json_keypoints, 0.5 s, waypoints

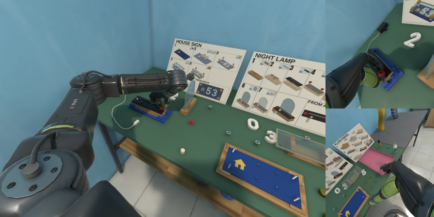R 323 -364 1106, 55 52 -65, 46 -84 -27, 96, tips 15 -12 123, 21 106 124, 4 106 125, -13 107 122, -28 104 102. L 500 392 848, 0 0 -100, -17 -98 0, 17, tips 16 -30 124, 24 -63 125, 6 -63 126, -10 -40 65, -21 -40 58. Base. Head 39 41. Camera 86 52 1306, 58 47 -66, 63 -78 0
{"right": {"points": [256.6, -426.1, 1184.5, 296.1, -315.1, 1122.3, 350.1, -412.7, 1090.5], "thumb": [14.9, -12.0, 123.1], "index": [21.1, 105.6, 124.2], "middle": [3.9, 106.3, 125.3], "ring": [-12.6, 106.7, 121.6], "little": [-28.2, 104.4, 102.2]}, "left": {"points": [500.8, 392.1, 968.4, 497.2, 373.8, 848.4, 503.7, 410.6, 848.4], "thumb": [15.8, -30.3, 124.3], "index": [23.6, -62.5, 125.4], "middle": [6.2, -62.9, 125.6], "ring": [-9.8, -40.3, 64.6], "little": [-21.5, -39.5, 58.0]}, "base": [0.0, 0.0, 0.000], "head": [0.678, 0.721]}

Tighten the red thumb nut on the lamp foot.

{"right": {"points": [255.7, -425.4, 1185.0, 295.3, -314.4, 1122.7, 349.2, -412.1, 1091.0]}, "left": {"points": [499.9, 392.7, 968.9, 489.7, 388.6, 848.9, 509.1, 398.3, 848.9], "thumb": [15.3, -44.3, 120.5], "index": [22.4, -56.5, 123.5], "middle": [6.3, -55.8, 122.6], "ring": [-9.7, -40.2, 59.0], "little": [-20.9, -40.3, 53.6]}, "base": [0.0, 0.2, 0.000]}
